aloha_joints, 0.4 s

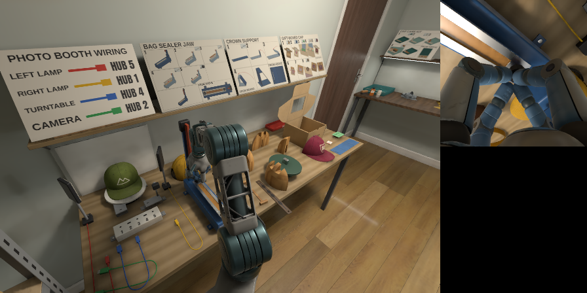R joints 72 -40 24 98 -2 49 -6, 499 -385 121, 17 -7 -98, 90 -39 18, 8, tips 0 -16 154, 12 0 152, 0 11 152, -12 0 152. Torso joints 538. Base. Head -52 33. Camera -7 91 751, 51 -66 -55, -79 -61 0
[1.249, -0.695, 0.412, 1.702, -0.043, 0.848, -0.113, 0.05, 0.000, -0.016, 0.154, 0.012, 0.000, 0.152, 0.000, 0.011, 0.152, -0.012, 0.000, 0.152, 0.538, 0.000, 0.000, 0.000, -0.911, 0.580]

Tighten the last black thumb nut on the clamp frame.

[1.323, -0.798, 0.384, 1.750, -0.054, 0.766, -0.984, 0.16, 0.000, -0.023, 0.158, 0.022, 0.000, 0.157, 0.000, 0.022, 0.158, -0.022, 0.000, 0.157, 0.538, 0.000, 0.000, 0.002, -0.911, 0.583]
